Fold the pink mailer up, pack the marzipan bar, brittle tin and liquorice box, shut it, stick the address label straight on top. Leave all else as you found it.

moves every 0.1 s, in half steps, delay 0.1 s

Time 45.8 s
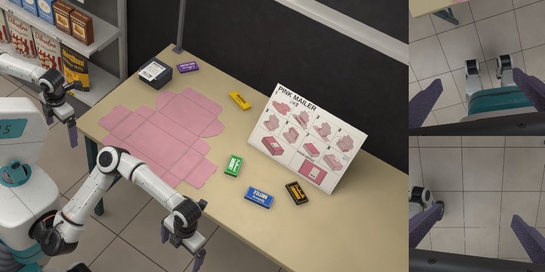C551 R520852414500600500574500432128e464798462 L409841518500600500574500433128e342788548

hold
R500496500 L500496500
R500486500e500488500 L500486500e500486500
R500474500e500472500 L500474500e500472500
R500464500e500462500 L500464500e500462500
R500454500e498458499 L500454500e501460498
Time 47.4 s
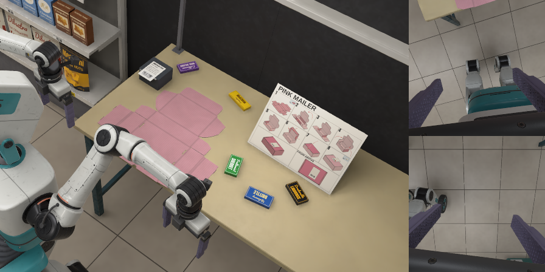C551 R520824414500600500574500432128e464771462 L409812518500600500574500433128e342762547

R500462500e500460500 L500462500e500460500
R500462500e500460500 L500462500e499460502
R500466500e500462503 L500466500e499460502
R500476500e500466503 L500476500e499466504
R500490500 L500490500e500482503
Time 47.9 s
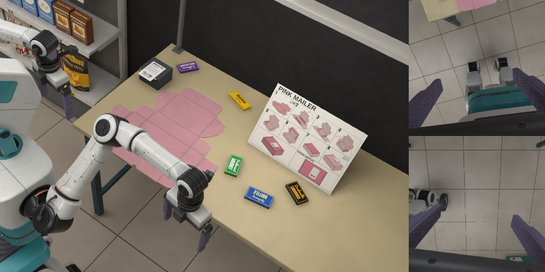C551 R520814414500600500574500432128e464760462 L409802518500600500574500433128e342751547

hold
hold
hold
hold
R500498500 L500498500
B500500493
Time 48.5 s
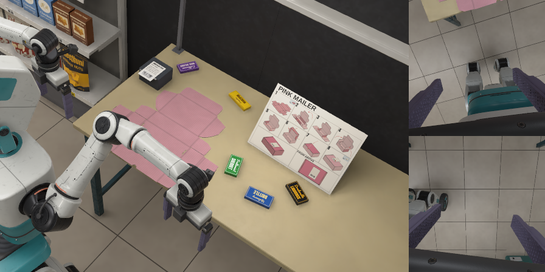C551 R520813414500600500574500432128e464758462 L409802518500600500574500433128e342749548

B500500478
R500500497 B500500461
B500500447
R500500497 L501500498 B500500438
R500500497 L501500498 B500500435
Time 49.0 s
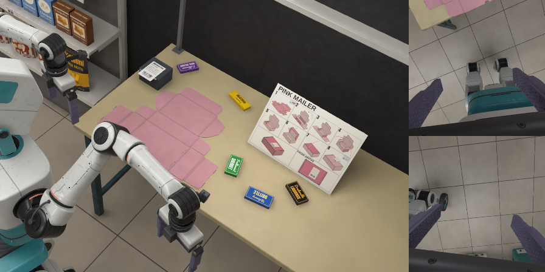C551 R514813395500600500564500423128e465758452 L418802512500600500564500424128e352749551

B500500438
B500500446
B500500459
R500498503 B500500476
B502500492
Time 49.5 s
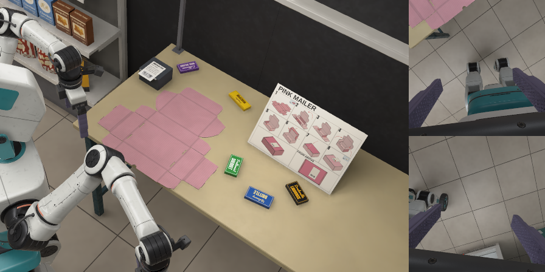C551 R500813367500600500548500412128e463758432 L429802502500600500548500412128e374749552

R502498504 L499500504 B511500500
R502500504 B524500501
B538500500
B549500500
B556500500
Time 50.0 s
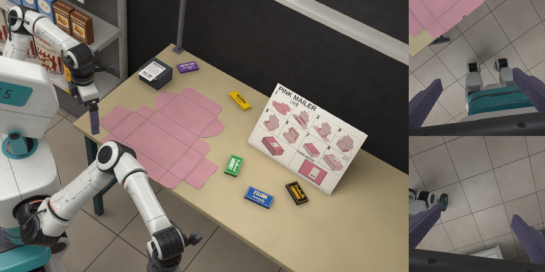C551 R508813372500600500547500412128e471758436 L437802506500600500548500412128e384749557

B559500500
L500500500 B559500500
B556500499
B549500499
B538500500
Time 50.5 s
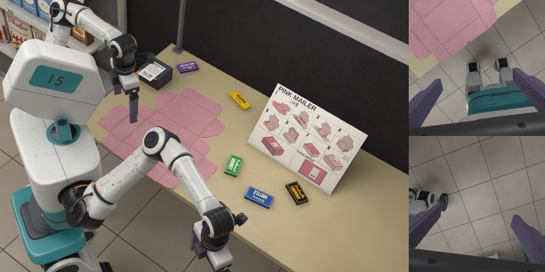C551 R536813387500600500547500412128e499758451 L466802521500600500548500412128e412749572

B525500500
B511500500
B501500507
B498500520
R499498502 B499500536
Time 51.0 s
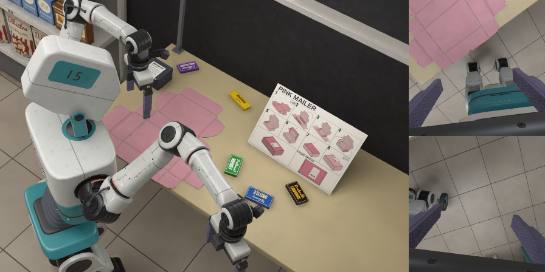C551 R547813394500600500549500413128e509758457 L475802527500600500549500413128e422749578

R503500505 B501500549
L500500503 B501500560
B501500566
R499498502 B500500568
B500500566
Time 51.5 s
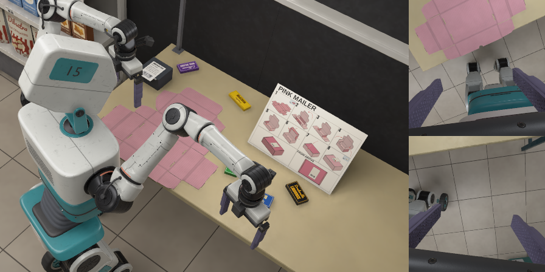C551 R562813423500600500566500425128e511758475 L463802538500600500566500425128e402749576

B500500560
B500500549
R500500497 B500500536
B500500520
R501502496
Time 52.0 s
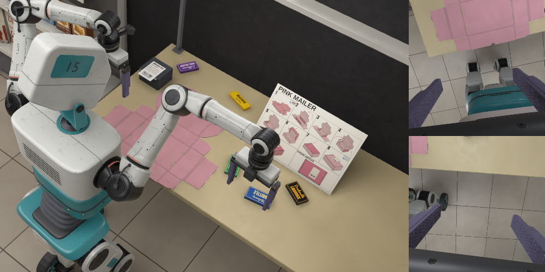C551 R569813451500600500579500438128e509758494 L450802546500600500579500439128e381749571

R501502496 L503500500
hold
hold
hold
R500500500500500500460 L503520515500500500460
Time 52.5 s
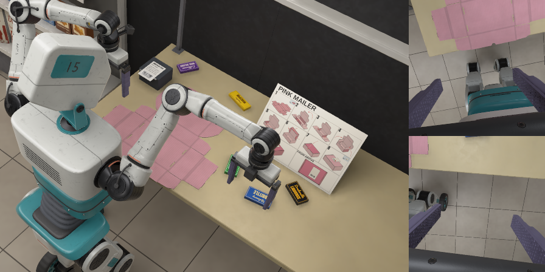C551 R569813451500600500579500439128e509758495 L450802546500600500579500439128e381749570

R500500500500500500460 L505544535500500500460
R500500500500500500460 L507572558501498498460
L511590571e492536538
R500500500500500500460 L513598578501498498500e495538537
R500500500500500500460 L512598580504498498460e498542540
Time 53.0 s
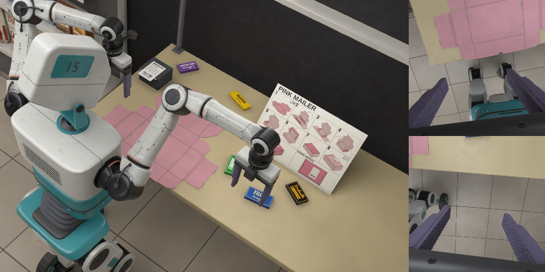C551 R569813451500600500579500439083e509758495 L452819559501600500580500440096e380755578

R502500501500500500460 L512600580504498498460e500544538
R500500500500500500460 L512600580503498497460e502546535
R500500500500500500465 L511598579503498497460e505546532
L510594576504498498473
L512590574
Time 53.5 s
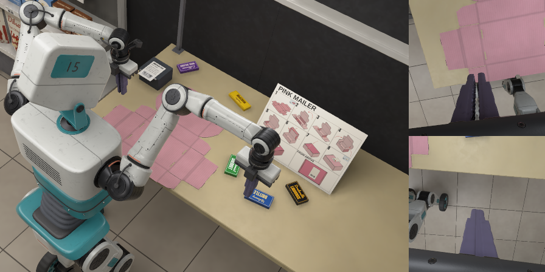C551 R569813451500600500579500439000e509758495 L456846581502600502581500441000e380767588

L511586571503498497500
L513586570e515542520
L513586570504498498500
L513586570504498498500
L510586570
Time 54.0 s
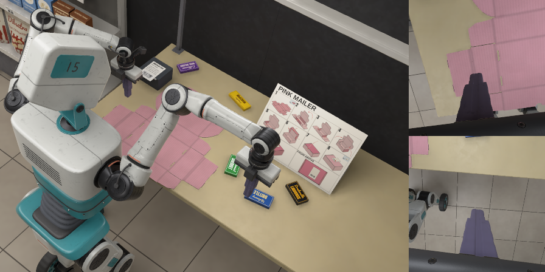C551 R569813451500600500579500439000e509758495 L459868598502600503582500442000e385780594

L510586570503498497500
L512582567
L511568556504498498500
L509550543e522526502
L505526525
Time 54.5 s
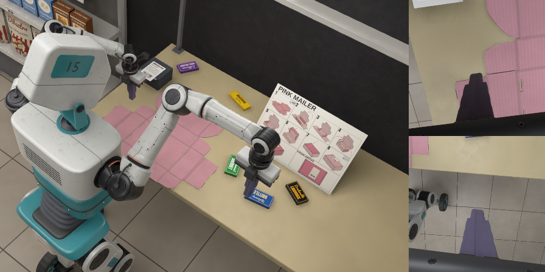C551 R569813451500600500579500439000e509758495 L461891616503600505582500443000e391795598

hold
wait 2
L500500500
hold
hold
R500502497497498500500
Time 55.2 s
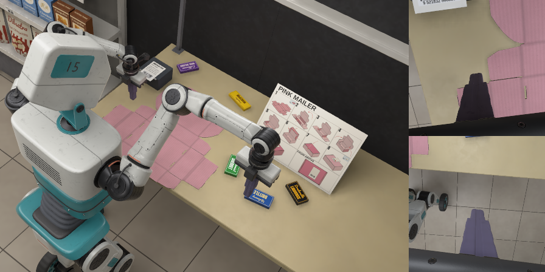C551 R569813451500600500579500439000e509758495 L462894619504600506583500444000e392796598

R498504493496498502500
R496506489495496503500
R496506483492492504500e509512508
R494508479489490507500e512518510
R492510475486488507500e512520510
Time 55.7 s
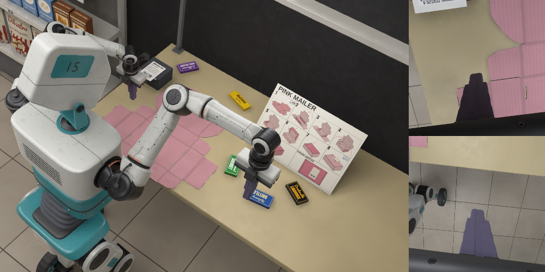C551 R569814449498600496581499442000e510760496 L462894619504600506583500444000e392796598

R491510470485486509500e514524511
R490508466483486512500e518528512
R488508461480484515500e520532514
R486506457478480518500e519536515
R483502455476478519500e520540516
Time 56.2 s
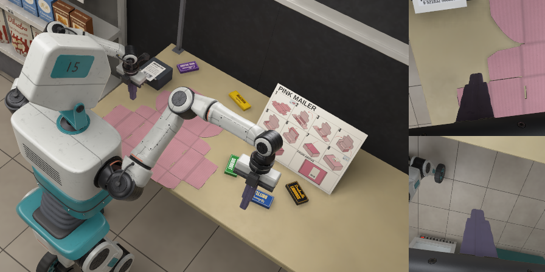C551 R566817440490597480588500453000e515767499 L462894619504600506583500444000e392796598

R480498452475478521500e523546516
R479496449474476525500e520550516
R477490450473476530500e521554515
R475482451472476534500e523558513
R474474453473476540500e523566513
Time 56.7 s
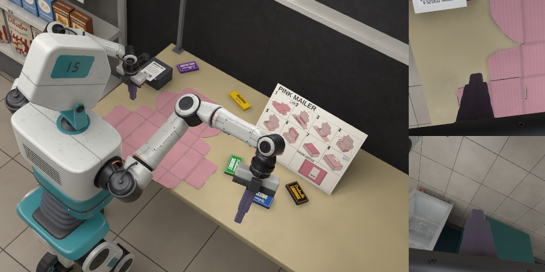C551 R560816427476586455595512472000e520779503 L462894619504600506583500444000e392796598

R473468454472476544500e522568511
R473462460471478548500e518572510
R473454467472480552500e515576507
R473444476474482557500e517582501
R474438484473486561500e515584497
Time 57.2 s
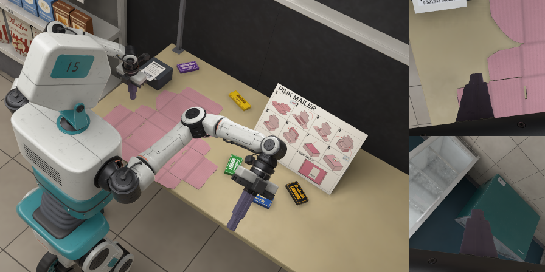C551 R554808416460560431589543485000e526798506 L462894619504600506583500444000e392796598

R477432497475490565500e511590493
R481428510475496568500e506594489
R485428524474502569500e504596483
R488428540476508571500e499596479
R493430556477514572500e496594473
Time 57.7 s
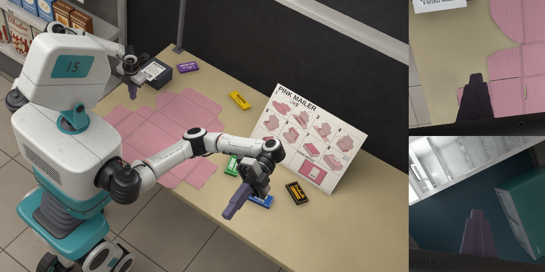C551 R547788416444506417546585475000e528822503 L462894619504600506583500444000e392796598

R497436573476522571500e491594467
R502444589474530569500e487594459
R507456604474536567500e484594453
R509472619475542562500e479592447
R511490631471550557500e474588440
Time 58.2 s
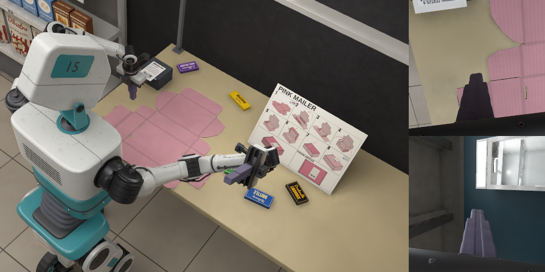C551 R547771438442450436478586453000e525847494 L462894619504600506583500444000e392796598

R511508641469556550500e471582435
R510528655466560542500e469576431
R502548677459564531500e466566428
R492572705450568516500e469554431
R478596728443566497500e480538442
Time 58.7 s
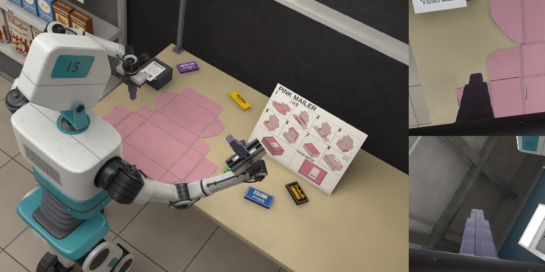C551 R549776479451414486423550461000e517869477 L462894619504600506583500444000e392796598

R467610726441556480500e493520461
R460614710441542467500e504504480
R456620689442532460500e514494493
R454626669444524454500e517488501
R453630655447518448500e524480509
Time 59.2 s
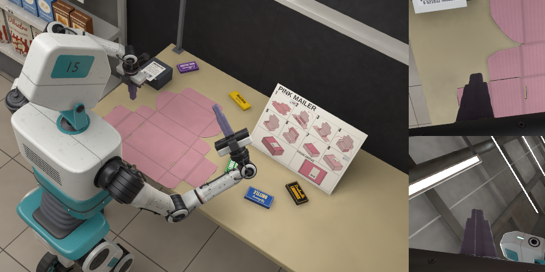C551 R540805537445434552417550475000e514874469 L462894619504600506583500444000e392796598

R447634640450512438500e530472517
R440632624453504428500e538464523
R436612597464494424500e541454529
R439580569476486428500e541448531
R441552547484480435500e540446530
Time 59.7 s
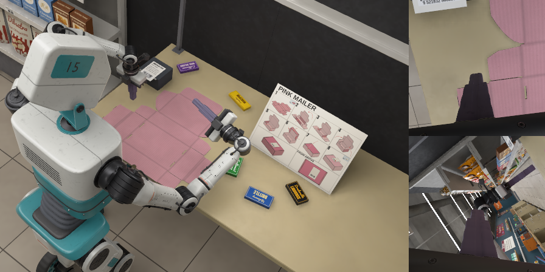C551 R525841573429499571453576454000e522866474 L462894619504600506583500444000e392796598

R446538531490476440500e540444527
R456534519492474444500e537440525
R470536509492476447500e532442521
R482540503492476450500e528444520
R495542496491478451500e526444516
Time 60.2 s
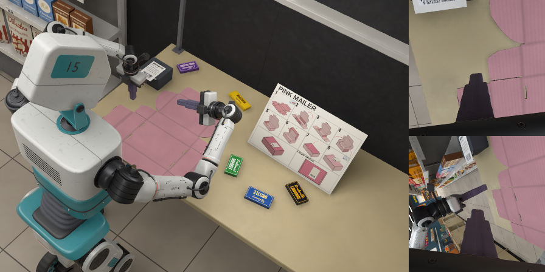C551 R511854581429547552510581442000e532851482 L462894619504600506583500444000e392796598

R509542492491480451500e523446513
R521542487490480453500e521446509
R531542484489482457500e521446507
R541538482489484460500e519448502
R548534480489486460500e516452503
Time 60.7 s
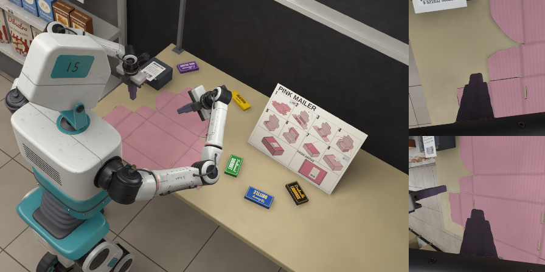C551 R514866578449579534555560442000e538836485 L462894619504600506583500444000e392796598

R552530478488488464500e513456500
R553528476488490467500e511460499
R553526476490492471500e512462492
R552524475490494474500e511466493
R550524474491496477500e509470495
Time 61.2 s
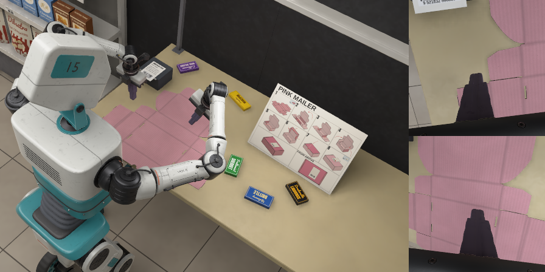C551 R528874572475595520576533444000e542824484 L462894619504600506583500444000e392796598

R547522477492496481500e509474489
R545520477493498484500e508476491
R542520475493500484500e508478491
R537520476493500486500e506482489
R535518477495500488500e506486489
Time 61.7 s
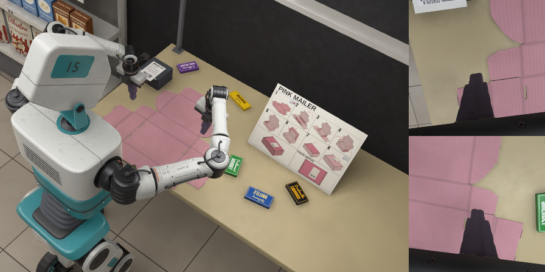C551 R541880565492599512582514444000e544817482 L462894619504600506583500444000e392796598

R532514480495500491500e505486491
R529514480496500492500e506484489
R525512482498500493500e506486489
R520510485497500495500e503490490
R517508486497500495500e503490497
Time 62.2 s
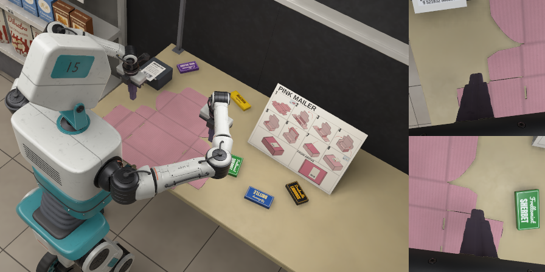C551 R550885559501600508583504444000e546813479 L462894619504600506583500444000e392796598

R515508489
R512506492498502499500
R507504495498502499500
R503502497
hold
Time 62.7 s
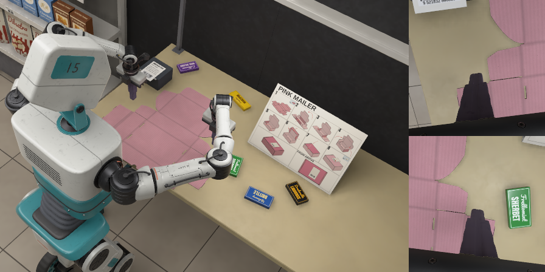C551 R553886557503600506582501443000e546812478 L462894619504600506583500444000e392797598

hold
hold
R499528502 L501522498
R497558503 L503542497
R497578500498498499500 L504550498
R499578502 L503546497
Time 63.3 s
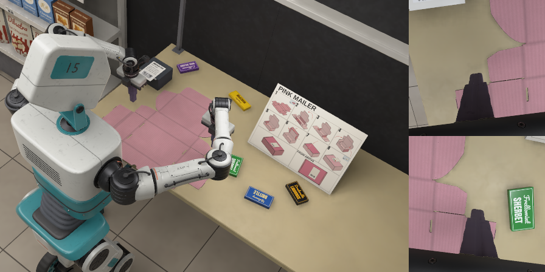C551 R553893557504600506582500443000e546815479 L462899618504600506583500444000e393799598

R497560500 L501534498
R499536502 L500522500
R500524500 L500518500e496516502
R500520500 L500516500e495524503
R500514500 L500512500e496516502
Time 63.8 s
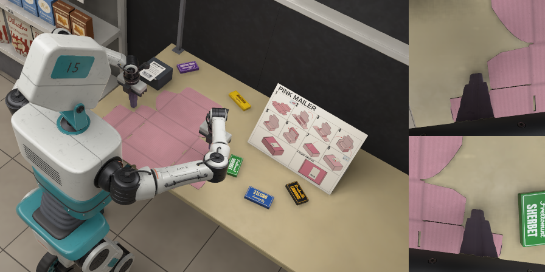C551 R552907557504600505583500444000e544822481 L462907618504600506582500443000e395805599

Le500506500
hold
hold
R500504500 L500504500
R499500502 L501500498
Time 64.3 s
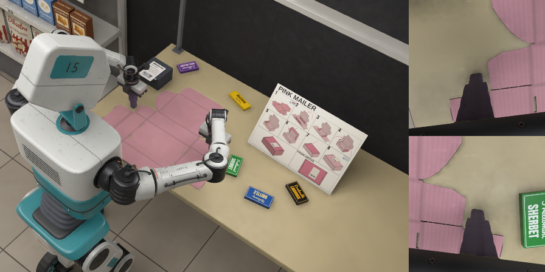C551 R553907557504600506583499444000e544822481 L462907618504600506583500444000e395806599

R492498504 L507500495
R485498509 L515500489
R485500511 L517500488
R487500510 L515500491
R491500505 L509500495
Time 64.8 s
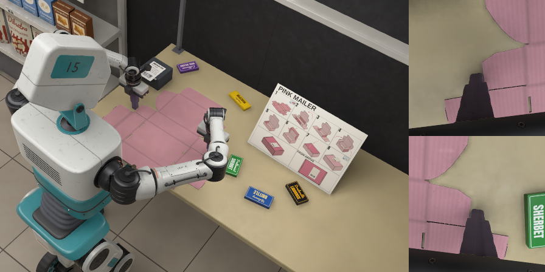C551 R550907558504600505583500444000e543822482 L464907617504600506583500444000e397806598

L507498495
R493492505 L507492495
R493482505 L507482495
R491474505 L508474494
R489472507 L511472493
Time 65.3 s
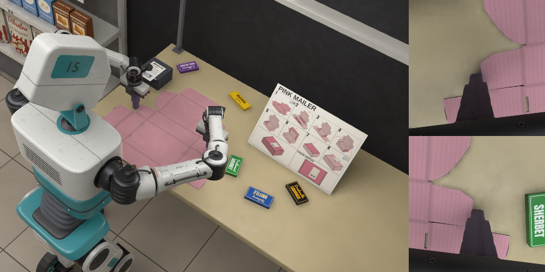C551 R550906559505600505583498444000e543821483 L465906616503600506583501444000e397805598

R487470510503500503500 L512470492500500497500
R483468512504500501500 L516468490
R477468515 L521466487
R477470515503498503500 L521468487499500494500
R496484502508498512500 L504482498493502486500
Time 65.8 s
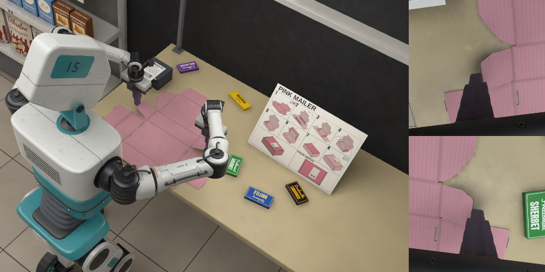C551 R547898560506600506582498443000e544817482 L467898615503600507583501444000e397801598

R519500487512498523500 L481500513485502480500
R529524480514498527500 L471524520481502476500
R525540485517498527500 L476542517482502475500
R514548493515498520500 L487550510485502480500
R500542503510498513500 L500542500490502487500e486530501
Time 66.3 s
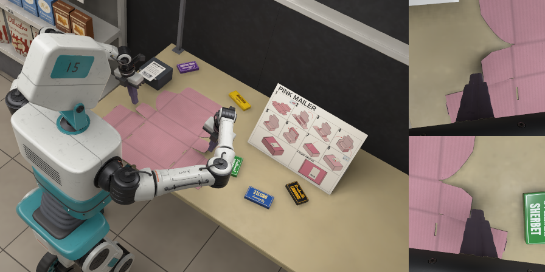C551 R551900558487598516582520446000e547822474 L464900617521598494580480444000e383807600

R488524508505500507500 L511524493496500492500
R483504512 L517504488
R480480512501500498500 L519480487
R480464512 L520462488
R472458518504500498500 L528456482503500497500
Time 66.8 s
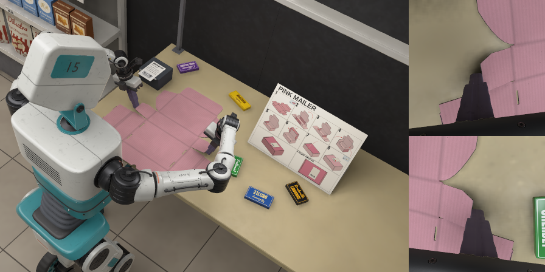C551 R549904560482596521581527447000e546825473 L466904615527596490578472444000e383810600

R464462525 L536462475
R453472532504498498500 L545472467503502497500
R449482533504498498500e495486522 L551480467504502498500
R449490533504500498500 L551490467505500497500
R449498533505500497500 L549500465505500497500
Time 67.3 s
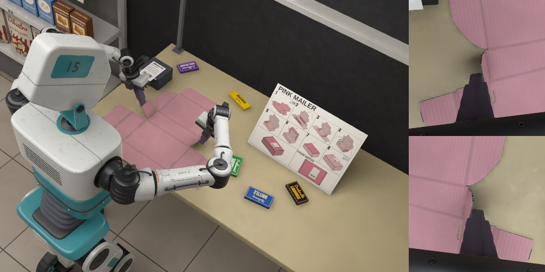C551 R540896565484596524581526448000e546821475 L475896610529596493578472443000e387805600

R452512530505500497500 L547512468504500495500
R456522531 L544520472503500497500
R464530525503500500500 L536530475e540510492
R471534520 L529536480
R477534515 L522534482
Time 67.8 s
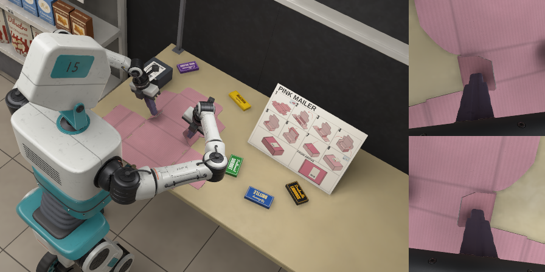C551 R527899575486595528582527449000e543823482 L488899601531595496577473443000e398806598

R480530512 L520528485501500498500
R486518507 L512518492
R496510502 L504510495
L501506498
hold
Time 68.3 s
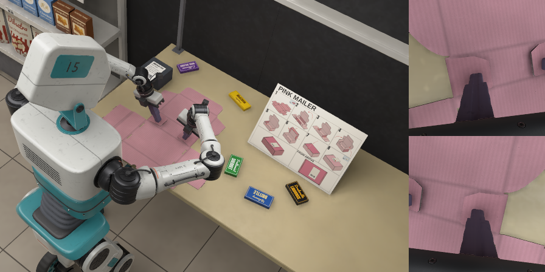C551 R523905577486595528582527449000e541826485 L492905598531595497577473442000e403809597

hold
R501502498 L499502502
R512488492 L488486508
R529468480497500500500 L471468520499500502500
R553448463493500496500 L447450537501500508500
R567444446488500493500 L423446543501498514500
